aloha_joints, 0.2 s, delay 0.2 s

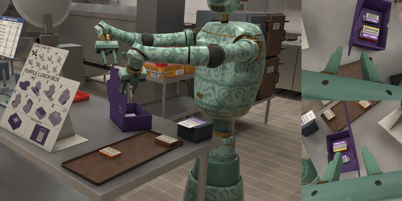R joints 85 18 -55 47 136 -107 -30, 611 -86 1188, -2 71 -70, 100 4 1, 41. L joints 94 34 -91 59 147 -89 -41, 598 181 1115, 2 -55 -84, -100 -4 0, 37. Torso joints 415. Base. Camera 1015 1577 1498, -34 -90 -28, -94 34 4
[1.637, 0.588, -1.593, 1.026, 2.565, -1.545, -0.715, 0.34, 1.481, 0.314, -0.955, 0.825, 2.382, -1.864, -0.532, 0.37, 0.415, 0.000, 0.000, 0.000]

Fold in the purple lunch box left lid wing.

[1.553, 0.531, -1.548, 0.991, 2.489, -1.503, -0.724, 0.26, 1.427, 0.270, -0.963, 0.838, 2.308, -1.779, -0.565, 0.28, 0.416, 0.000, 0.000, 0.000]
